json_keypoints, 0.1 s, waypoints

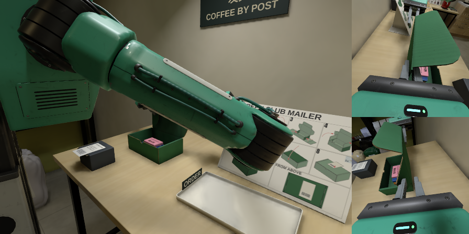R 561 -8 178, -15 85 -50, 99 16 -2, 22. L 511 227 177, 13 -86 -50, -99 -16 2, 9. Base. Camera 17 -663 436, 55 79 -27, 82 -58 -1
{"right": {"points": [579.0, -110.1, 237.6, 540.9, -10.9, 178.0, 582.0, -4.4, 177.3]}, "left": {"points": [495.1, 329.8, 236.9, 496.4, 224.8, 177.1, 524.9, 229.4, 176.5]}, "base": [0.0, 0.0, 0.000]}

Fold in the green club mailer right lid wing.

{"right": {"points": [557.4, -84.1, 241.9, 503.9, 9.2, 177.5, 575.6, 21.0, 175.9]}, "left": {"points": [494.3, 330.0, 236.9, 501.3, 225.6, 177.4, 521.1, 229.1, 177.0]}, "base": [0.9, -0.4, 0.000]}
